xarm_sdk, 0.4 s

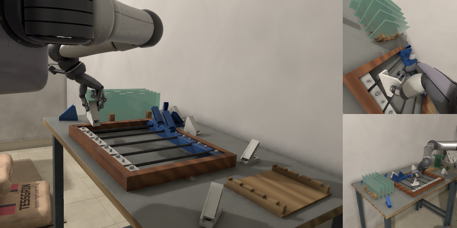R 401 135 909, -4 -14 -99, 96 -29 0, 15, tips 13 25 104, 20 51 105, 5 55 105, -8 36 47. Base. Camera -236 -578 1113, 82 53 -22, 55 -83 7
arm.set_servo_cartesian([401.3, 134.7, 908.5, 179.9, 8.2, 73.1])
arm.set_gripper_position(163)
arm.move_thumb(12.7, 25.1, 103.7)
arm.move_index(19.5, 51.0, 104.9)
arm.move_middle(5.0, 55.3, 105.3)
arm.move_ring(-8.3, 36.0, 46.9)
base.move(0.0, 0.0, 0.0)

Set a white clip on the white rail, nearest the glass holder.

arm.set_servo_cartesian([389.9, 155.7, 893.8, 180.0, 8.2, 68.1])
arm.set_gripper_position(8)
arm.move_thumb(11.7, 33.1, 101.7)
arm.move_index(19.2, 49.1, 104.5)
arm.move_middle(5.0, 48.3, 102.3)
arm.move_ring(-8.2, 35.3, 47.6)
base.move(0.2, -0.1, 0.0)
